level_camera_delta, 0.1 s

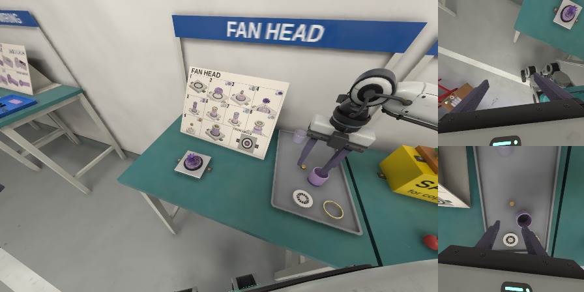R 306 384 293, -1 100 0, 87 1 -50, 62. L -391 187 87, 0 100 0, 99 0 17, 128. Base. Head -10 45. Camera 1271, 0 71 71, 100 0 0

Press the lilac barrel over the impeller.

R534507494500500499500 L500500500500500500500 B500500500
